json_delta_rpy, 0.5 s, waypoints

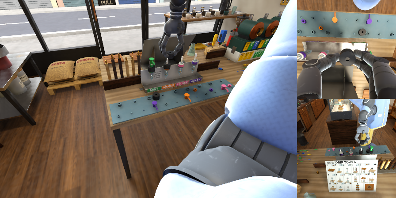R 570 -696 1058, 2 4 -100, 45 89 4, 36, tips 0 -30 176, 15 29 178, -15 29 178. Base. Camera 113 -67 1373, 54 -52 -66, -70 -71 0

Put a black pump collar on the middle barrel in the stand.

{"arm": {"position": {"x": -9.1, "y": -119.9, "z": -6.2}, "rotation": {"roll": -0.6, "pitch": 0.2, "yaw": 1.8}, "grip": 0.14, "thumb": {"thumb_x": 0.0, "thumb_y": 10.1, "thumb_z": -3.0}, "index": {"index_x": 0.0, "index_y": -7.9, "index_z": -2.0}, "middle": {"middle_x": 0.0, "middle_y": -7.5, "middle_z": -1.6}}}
